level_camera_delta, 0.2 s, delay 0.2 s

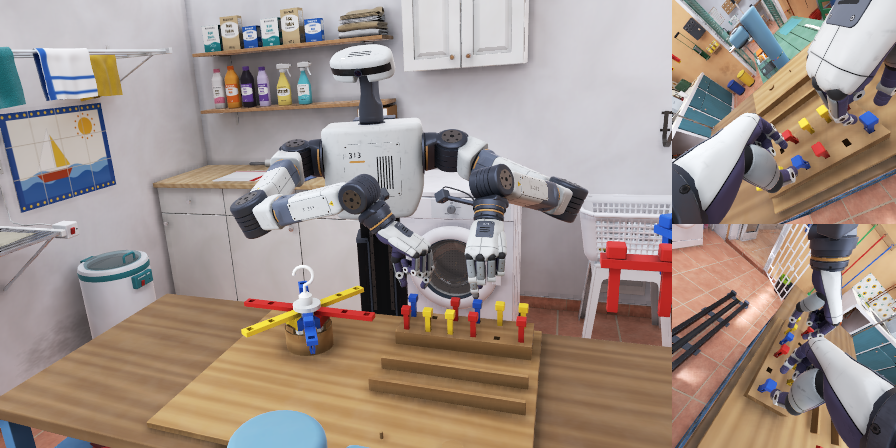R 132 451 1069, 0 100 0, 93 0 -37, 15, tips 15 26 124, 15 68 126, 6 43 74, -10 40 66, -21 39 60. L 255 451 1016, 0 100 0, 37 0 93, 17, tips 15 -24 124, 15 -70 125, 6 -43 74, -10 -41 66, -22 -39 60. Base. Camera 570, -2 28 96, 100 8 0

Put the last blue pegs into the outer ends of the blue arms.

R500502500500500500499t500500500i499499499m500500500r500500500l500501500 L500502500500500500499t500500500i500501500m500500500r500500500l500500499 B500500500
